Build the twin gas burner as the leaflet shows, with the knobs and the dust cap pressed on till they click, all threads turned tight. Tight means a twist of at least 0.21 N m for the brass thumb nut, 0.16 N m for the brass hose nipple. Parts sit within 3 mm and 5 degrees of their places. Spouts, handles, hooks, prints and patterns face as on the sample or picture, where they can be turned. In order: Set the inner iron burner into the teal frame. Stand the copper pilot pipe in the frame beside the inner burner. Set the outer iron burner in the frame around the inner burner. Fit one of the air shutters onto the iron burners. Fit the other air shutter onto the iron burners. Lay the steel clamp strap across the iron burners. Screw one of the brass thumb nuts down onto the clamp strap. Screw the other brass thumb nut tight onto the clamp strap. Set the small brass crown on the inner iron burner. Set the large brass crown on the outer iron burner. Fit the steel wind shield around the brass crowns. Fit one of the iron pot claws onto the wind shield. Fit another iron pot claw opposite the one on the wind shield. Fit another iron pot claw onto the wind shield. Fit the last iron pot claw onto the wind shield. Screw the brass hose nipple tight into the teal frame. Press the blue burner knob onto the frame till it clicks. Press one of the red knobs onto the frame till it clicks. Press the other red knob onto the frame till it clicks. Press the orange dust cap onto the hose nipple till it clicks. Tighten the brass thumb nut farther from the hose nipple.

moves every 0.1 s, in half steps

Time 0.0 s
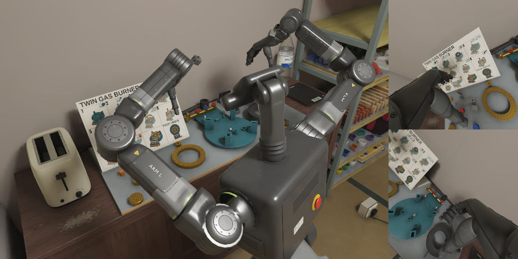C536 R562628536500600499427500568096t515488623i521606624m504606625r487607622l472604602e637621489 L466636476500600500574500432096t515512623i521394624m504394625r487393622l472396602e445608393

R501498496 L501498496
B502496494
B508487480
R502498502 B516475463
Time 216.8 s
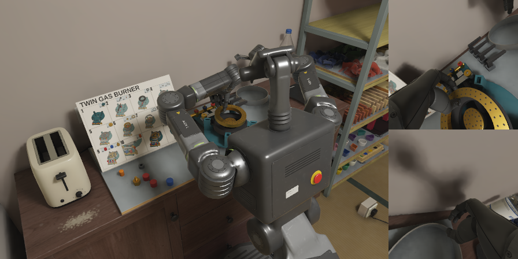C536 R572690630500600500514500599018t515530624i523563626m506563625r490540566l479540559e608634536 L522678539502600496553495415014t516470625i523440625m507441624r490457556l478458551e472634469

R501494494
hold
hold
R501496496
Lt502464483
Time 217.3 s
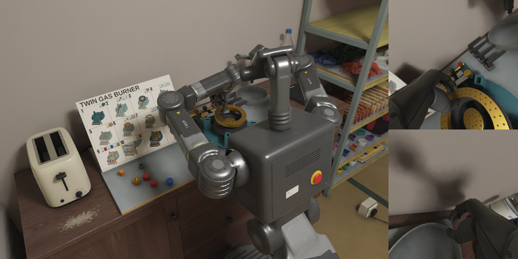C536 R572690630500600500514500599018t515530624i523563626m506563625r490540566l479540559e608634536 L522678539502600496553495415014t516470625i523440625m506440624r490457556l478458551e472634469

hold
L498498498
L498506502
L495512503
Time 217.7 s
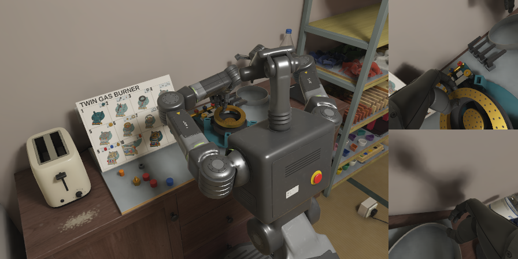C536 R572690630500600500514500599018t515530624i523563626m506563625r490540566l479540559e608634536 L522679539502600496553495415014t515470625i523440625m506440624r490457556l478458551e472635469

L496516501
L498516500
L498514498
L501510496
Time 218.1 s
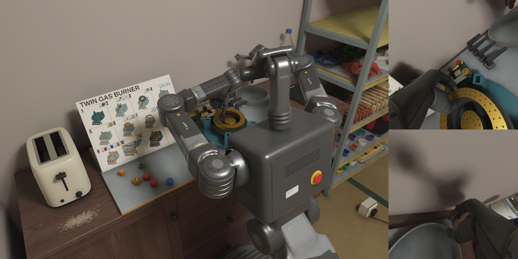C536 R572690630500600500514500599018t515530624i523563626m506563625r490540566l479540559e608634536 L521683540502600496553495415014t515470625i523440625m506440624r490457556l478458551e472637470

L501504494
L503498492
L504496490
L504496490496500499500
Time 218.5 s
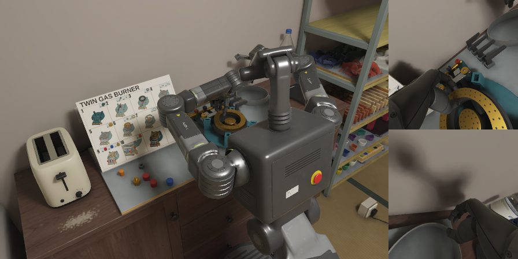C536 R572690630500600500514500599018t515530624i523563626m506563625r490540566l479540559e608634536 L522684539502600495553495415014t515469624i523440625m506440624r490457556l478458551e472638470

L501500494494500497500
L498504498493500495500
L496508499491500494500
L496506501491500494500
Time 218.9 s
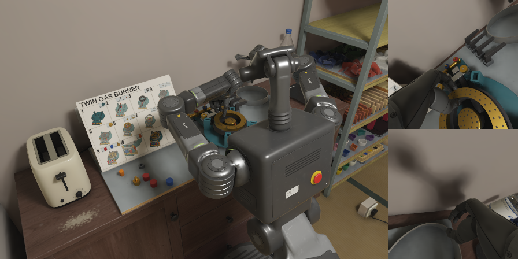C536 R572690630500600500514500599018t515530624i523563626m506563625r490540566l479540559e608634536 L522686539505599490553489416014t515469624i523440625m506440624r490457556l478458551e472639470

hold
hold
hold
L499500496500502500500t502476491i499509497m500507498
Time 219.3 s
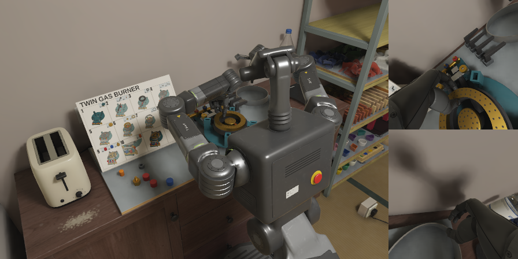C536 R572690630500600500514500599018t515530624i523563626m506563625r490540566l479540559e608634536 L522686539505599489553488416014t515469624i523440625m506440624r490457556l478458551e472640470

Lt500494499i500502500m500502500
Lt500501500i500499500m500499500
Lt499501500i500498500m500498500
Lt500501499i500497500m500498500
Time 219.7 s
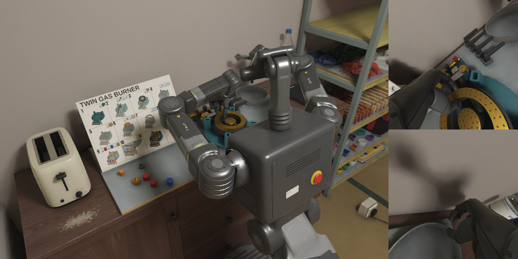C536 R572690630500600500514500599018t515530624i523563626m506563625r490540566l479540559e608634536 L522686539505599489552488415019t515472625i523439625m506438625r490457556l478458551e472640470

L498496498t500501499i500497500m500497500
L498486498t500505499i500492500m500494500r500501502l500501501
L500472498t500504500i500491501m500496500r500503503l501502505
L501464496t500502501i500496501m500497501r500502506l500501504e506474499
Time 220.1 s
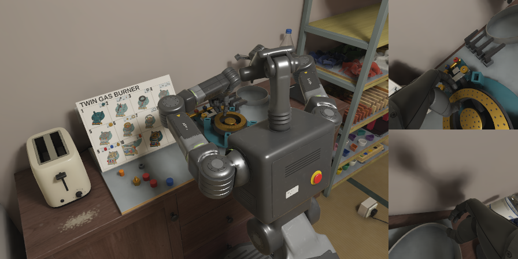C536 R572690630500600500514500599018t515530624i523563626m506563625r490540566l479540559e608634536 L522683539505599489552488416029t515476624i523431625m506433625r490459558l478460554e472639470

L501464496500498500500t500499500r500501504l500501503e507466497
L498476498l501501504e505472497
L500490498r500500502l501501504e506490501
Lr500500502
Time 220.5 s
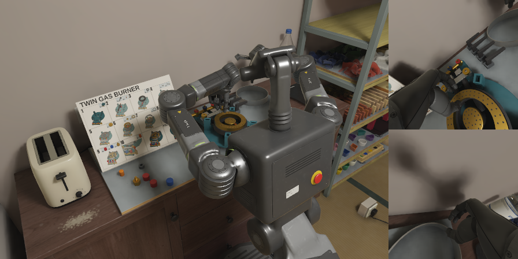C536 R572690630500600500514500599018t515530624i523563626m506563625r490540566l479540559e608634536 L522679539505599489553488416028t515475624i523431626m506432625r490460563l479461558e473633470

Lr500500502
Lr500500502l500500501
L503492496502508498500t500503500i500497500m500497500r500500502
L509484495504520499500r500500502
